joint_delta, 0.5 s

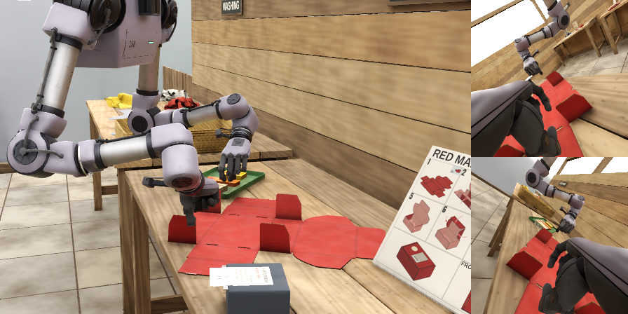R joints -17 21 121 72 -89 -74, 283 -185 86, 0 26 -97, 0 97 26, 16, tips 15 25 109, 23 68 109, 5 43 74, -11 40 66, -27 37 60. L joints -15 6 122 59 -98 -75, 283 131 85, 0 -26 -97, 0 97 -26, 16, tips 16 -24 108, 23 -68 109, 5 -43 74, -11 -40 66, -27 -38 59. Torso joints 530. Base. Camera 653 -1371 523, -22 95 -23, 97 23 1

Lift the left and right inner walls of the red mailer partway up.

R601575307523505403499t500501500i500500500m500500500r500500500l500500500 L587632334560557440499t500499500i501500500m500500500r500500499l500500499 B500500500
